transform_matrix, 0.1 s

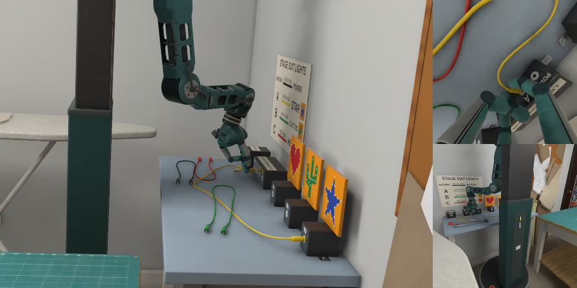R 358 182 35, 37 -2 -93, 93 -5 37, 27, tips 0 30 107, 15 9 152, -16 9 153. Base. Camera -56 -1554 491, 18 96 -21, 98 -17 7
matrix: 0.053 0.927 0.373 0.358 0.999 -0.049 -0.020 0.182 -0.001 0.373 -0.928 0.035; gripper: 0.027; thumb: 0.000 0.030 0.107; index: 0.015 0.009 0.152; middle: -0.016 0.009 0.153
base: 0.000 0.000 0.000

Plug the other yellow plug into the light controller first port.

gripper: 0.021; thumb: 0.000 0.030 0.106; index: 0.008 0.005 0.149; middle: -0.008 0.004 0.149
